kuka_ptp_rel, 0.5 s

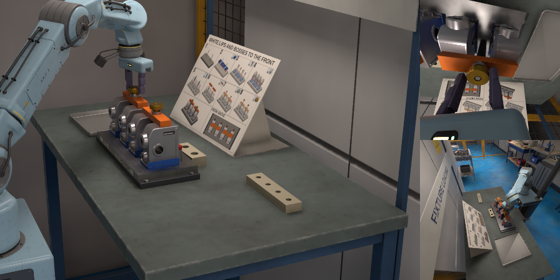R joints -40 48 7 56 -32 91 -3, 541 441 184, 0 1 -100, -36 93 1, 42. Torso joints 522. Base. Camera -62 -1403 707, 40 86 -33, 91 -42 0

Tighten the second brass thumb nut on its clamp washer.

PTP_REL {A1 7.52, A2 -1.99, A3 14.06, A4 6.65, A5 -9.06, A6 -2.75, A7 -52.09}
